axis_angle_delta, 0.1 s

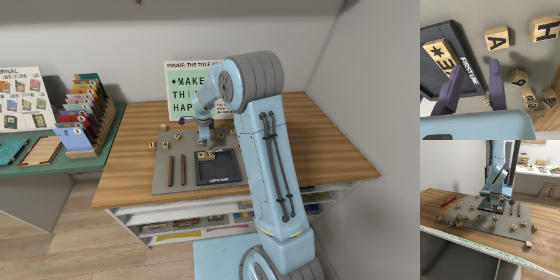R 560 137 69, 0 0 -100, 100 -1 0, 36. Camera 19 175 620, 68 -8 -72, -12 -99 0

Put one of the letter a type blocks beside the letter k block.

position: 2.8 1.3 -0.6; rotation: 0.11 -0.64 -0.76 0.3
